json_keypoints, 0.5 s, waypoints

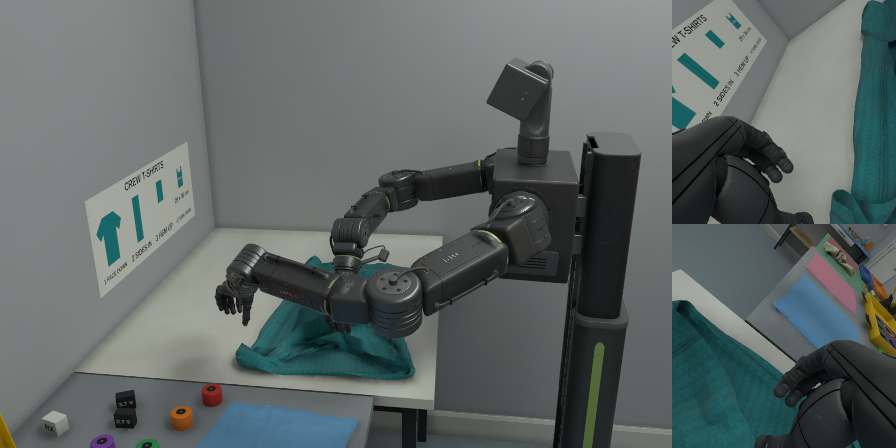R 420 191 78, 0 -2 -100, -1 100 -2, 34, tips 12 16 105, 18 62 105, 3 63 106, -11 63 102, -23 65 92. L 634 277 122, 10 -11 -99, -66 74 -15, 35, tips 12 -15 104, 17 -63 105, 3 -63 105, -11 -64 102, -23 -65 91. Base. Camera 105 1427 775, 25 -91 -34, -97 -25 -3
{"right": {"points": [420.4, 192.8, 198.4, 420.5, 164.0, 78.9, 419.8, 217.7, 78.0], "thumb": [12.3, 16.3, 104.6], "index": [17.5, 62.5, 105.5], "middle": [3.4, 62.7, 105.5], "ring": [-10.5, 63.2, 101.8], "little": [-23.0, 64.7, 91.8]}, "left": {"points": [622.5, 290.9, 240.7, 616.1, 297.7, 117.9, 652.4, 257.2, 126.1], "thumb": [12.2, -15.4, 104.4], "index": [17.4, -62.8, 105.0], "middle": [3.0, -63.2, 105.4], "ring": [-10.8, -63.5, 102.3], "little": [-22.9, -65.1, 91.4]}, "base": [0.0, 0.0, 0.000]}

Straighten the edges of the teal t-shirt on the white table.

{"right": {"points": [426.9, 194.7, 137.2, 427.3, 161.7, 18.8, 426.5, 215.5, 16.0], "thumb": [12.4, 16.0, 104.6], "index": [17.5, 63.0, 105.5], "ring": [-10.5, 63.8, 101.8], "little": [-22.9, 64.3, 91.8]}, "left": {"points": [625.5, 291.9, 240.6, 618.7, 298.5, 117.8, 655.7, 258.7, 125.9], "thumb": [12.4, -15.6, 104.4], "index": [17.3, -63.0, 104.9], "middle": [3.0, -63.3, 105.4], "ring": [-10.7, -64.1, 101.7], "little": [-22.9, -65.2, 91.3]}}
